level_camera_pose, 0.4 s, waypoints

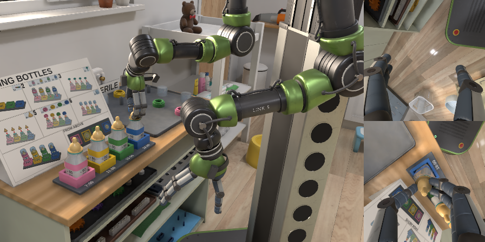R -135 466 1082, 0 100 0, 52 0 -86, 21, tips 0 -21 146, 12 17 146, -12 17 146. L 50 545 711, -30 95 -5, 94 30 16, 126, tips 0 75 145, 12 -74 147, -12 -74 147. Base. Camera 592, 2 41 91, 100 -5 0
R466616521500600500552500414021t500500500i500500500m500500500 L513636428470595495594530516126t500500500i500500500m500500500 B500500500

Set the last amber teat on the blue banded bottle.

R466616520500600500552500414028t500496500i500504500m500504500
